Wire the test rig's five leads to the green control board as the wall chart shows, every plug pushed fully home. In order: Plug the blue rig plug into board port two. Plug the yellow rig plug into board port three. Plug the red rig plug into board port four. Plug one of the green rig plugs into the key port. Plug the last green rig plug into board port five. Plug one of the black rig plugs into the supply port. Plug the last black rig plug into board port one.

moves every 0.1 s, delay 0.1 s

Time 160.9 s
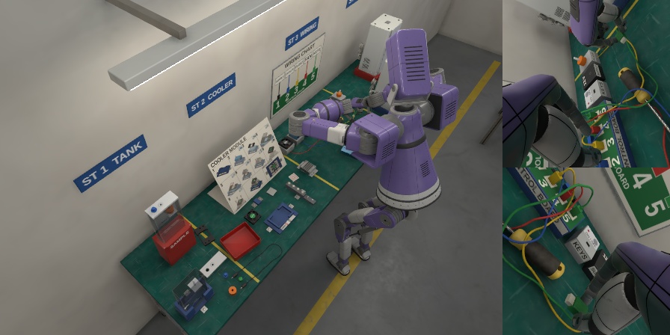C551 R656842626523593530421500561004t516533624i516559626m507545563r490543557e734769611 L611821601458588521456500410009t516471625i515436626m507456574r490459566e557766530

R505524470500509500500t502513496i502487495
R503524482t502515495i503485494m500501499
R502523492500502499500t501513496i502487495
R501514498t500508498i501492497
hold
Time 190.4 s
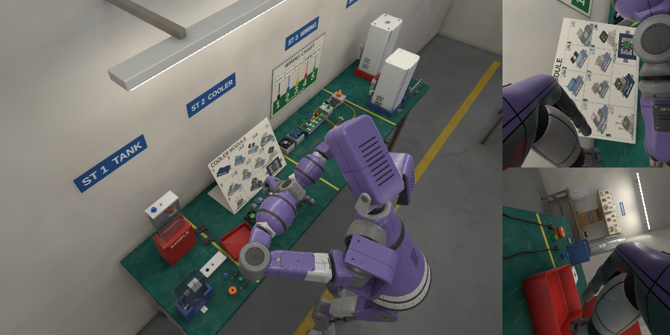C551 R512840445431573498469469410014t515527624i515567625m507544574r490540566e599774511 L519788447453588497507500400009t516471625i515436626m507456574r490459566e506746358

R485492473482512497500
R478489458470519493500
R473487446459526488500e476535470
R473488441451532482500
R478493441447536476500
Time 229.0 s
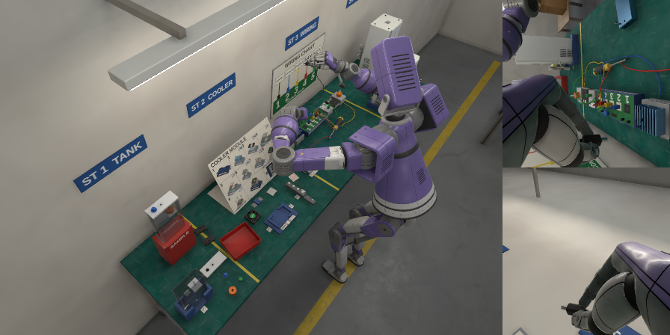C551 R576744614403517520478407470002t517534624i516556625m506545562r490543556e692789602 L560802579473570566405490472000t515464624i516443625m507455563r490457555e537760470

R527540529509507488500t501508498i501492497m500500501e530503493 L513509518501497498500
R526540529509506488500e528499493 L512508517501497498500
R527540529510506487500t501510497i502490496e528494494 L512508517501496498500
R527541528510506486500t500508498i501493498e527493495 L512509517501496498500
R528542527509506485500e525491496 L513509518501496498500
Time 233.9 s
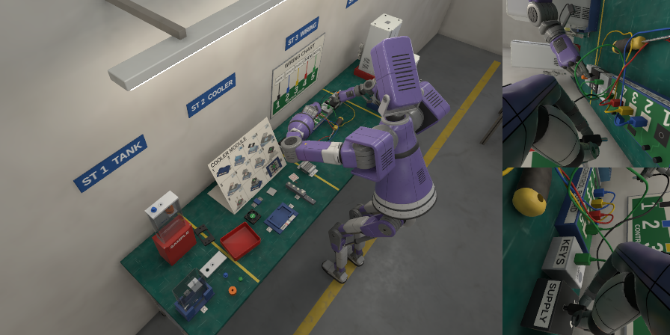C551 R634845666463568563412497452001t516535624i516556625m507545563r490543556e716790595 L582824613466570563414505449000t515464624i516443625m507455563r490457555e550780503

R500506499499502502500t504526489i505476488
R500508499498503503500
R500508499498503502500i505476488
R500508500
R500507500499500500500
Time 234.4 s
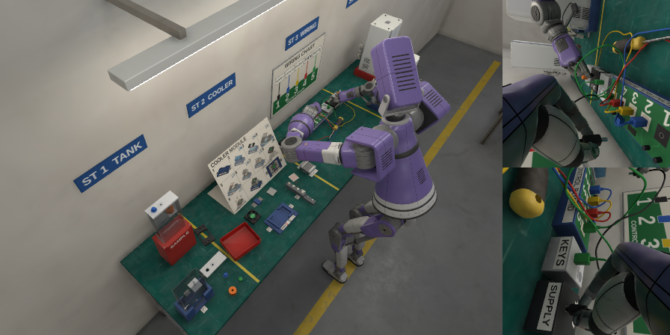C551 R634845666463568563411492456000t515536624i516556625m507545563r490543556e716791594 L583824612466570563414505449000t515464624i516443625m507455563r490457555e550780503

R500507500t506525490
hold
hold
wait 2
R500508500499501501500
R500510500498502502500
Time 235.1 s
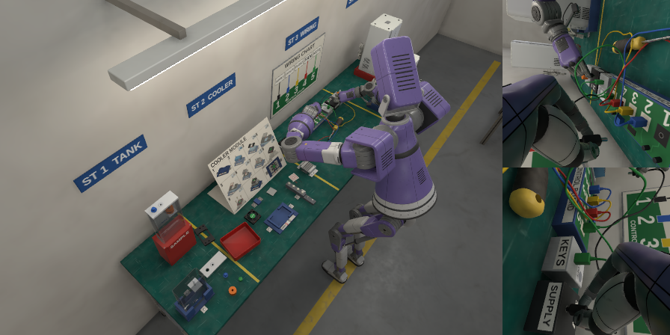C551 R634845666462568563411491456000t515536624i516556625m507545563r490543556e716792593 L583824612466570563414505449000t515464624i516443625m507455563r490457555e550780503

R500511499498503502500
R501512500498502501500
R500512500498501501500t508525490
R500510500
hold
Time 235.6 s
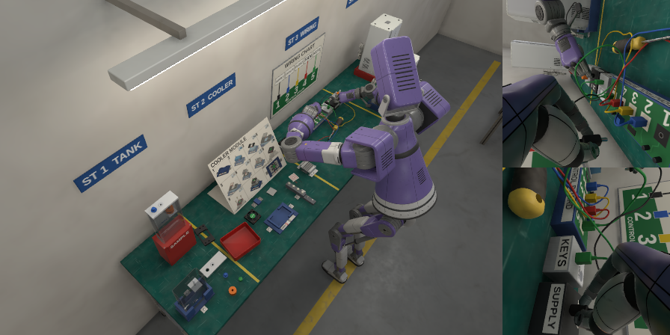C551 R634847666461567563410486459000t514536624i516556625m507545563r490543556e716794592 L582824612466570563414505449000t515464624i516443625m507455563r490457555e550780503

hold
R500509499500499498500t510524490
R500509500500499497500
hold
hold
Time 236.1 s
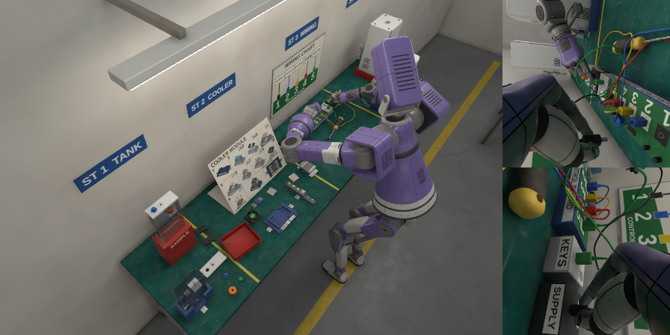C551 R634847666462567564410488459000t514536624i516556625m507545563r490543556e716793592 L583824612466570563414505449000t515464624i516443625m507455563r490457555e550780503

R501508499t507519493i503481492
R501506499500499498500t503506498i501493498
R501503500501496495500t500499500i500501500
R501500500503493492500i500501500
R501496501t500498500i500501500
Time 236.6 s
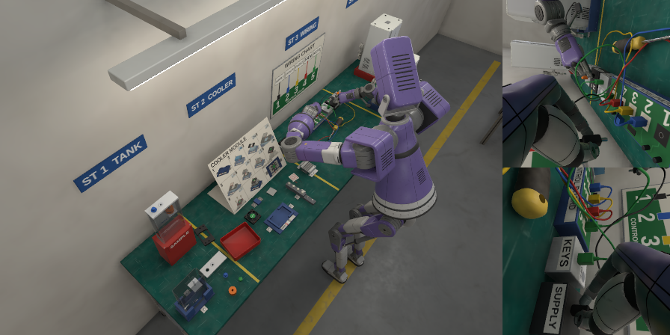C551 R634847666463568563411492455002t514535624i516558625m507545563r490543556e716791594 L582824613466570563414505449000t515464624i516443625m507455563r490457555e550780503

R501496501501498498500t500498500i500501500
R501498500t500495500i499504499m500500502r500499502
Ri500505499r500499505
R500500500t501497500i499505499m500499507r500497507
Ri500502500m500497506r500498507
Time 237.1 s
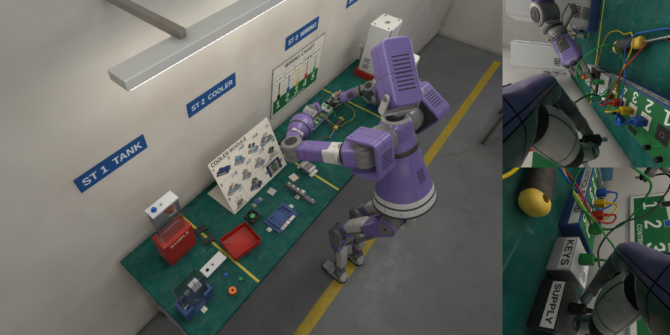C551 R635846666463568563412496452009t514530624i515564625m507545564r490542559e716790594 L582824613466570563414505449000t515464624i516443625m507455563r490457555e550780503

Rm500499507
Ri500499501m500500505r500500503
Rt500499501
R499501499m499500502
hold
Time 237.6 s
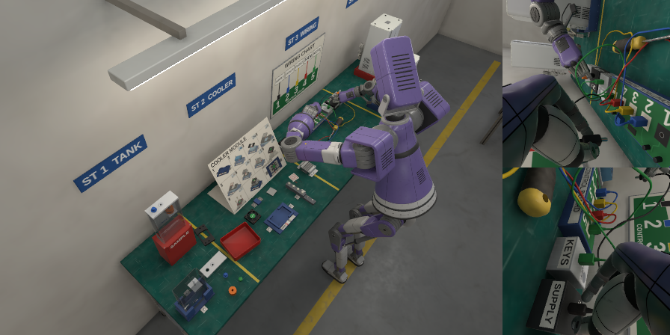C551 R635846666463568563412496452010t515529624i515565626m507543573r490540566e716790594 L582824613466570563414505449000t515464624i516443625m507455563r490457555e550780503

Rm500500501
hold
hold
R503495495 L503512497
R506488491 L506524495
R509480487 L505532496
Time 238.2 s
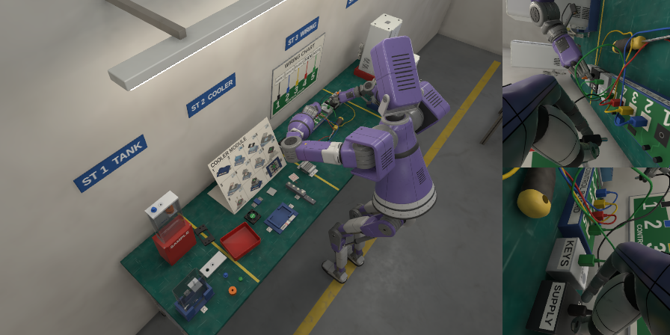C551 R635845664463568563412496453010t515529625i515565626m507543574r490540566e719788594 L583827612466570563414505449000t515464624i516443625m507455563r490457555e551783503

R509475486 L500529500
R508475486 L497528502
R506479489 L496524503
R503487494 L497515502
R501495498
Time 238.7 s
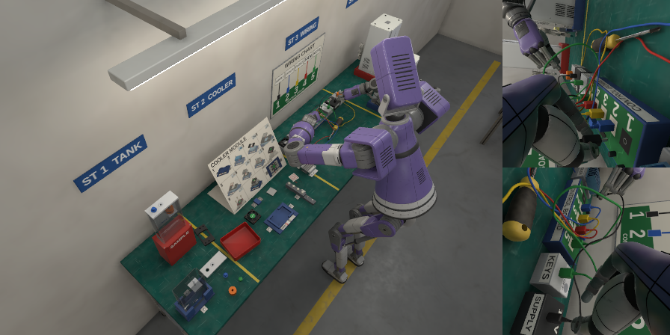C551 R639833658463568563412497453010t515529625i515565626m507543574r490540566e729778594 L583841612466570563414505449000t515464624i516443625m507455563r490457555e554787504

L500501500
hold
R500500500 L500501500
L499507501
L499512501501500500500
